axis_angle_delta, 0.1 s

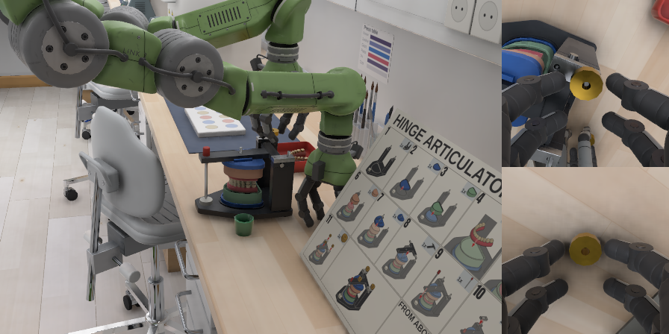R 573 -66 868, 0 0 -100, 53 -85 0, 30, tips 19 -23 147, 18 23 146, -18 23 146, -18 -24 147. L 524 92 993, 0 0 -100, 94 34 0, 31, tips 19 24 146, 18 -24 147, -18 -23 147, -18 23 146. Base. Camera 150 -924 1396, 27 87 -41, 96 -28 4

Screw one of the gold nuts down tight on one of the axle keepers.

right position: 0.0 0.0 0.0; gripper: 3.1; index: 0.0 0.0 0.0; middle: 0.0 0.0 0.0; ring: 0.0 0.0 0.0
left position: 0.7 0.6 0.0; rotation: 0.01 0.00 1.00 30.0; gripper: 3.1; thumb: 0.0 0.0 0.0; index: 0.0 0.0 0.0; middle: 0.0 0.0 0.0; ring: 0.0 0.0 0.0
base: 0.0 0.0 0.0
